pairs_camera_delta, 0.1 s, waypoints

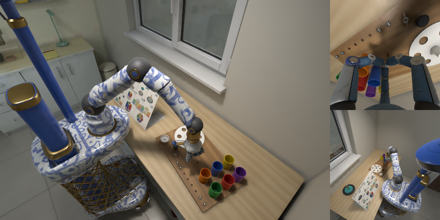R 142 243 917, 6 71 70, 51 -63 59, 10, tips 0 -12 131, 12 6 131, -13 7 132. Base. Camera 1675, 0 -71 -70

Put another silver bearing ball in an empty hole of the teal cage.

position x=-1 y=-22 z=+25 rotation rx=+0.1 ry=-1.2 rz=-0.4 grip=-10 thumb thumb_x=+0 thumb_y=+5 thumb_z=-3 index index_x=-9 index_y=-4 index_z=-6 middle middle_x=+10 middle_y=-5 middle_z=-6 | base forward=+0 left=+0 turn_left=+0.0
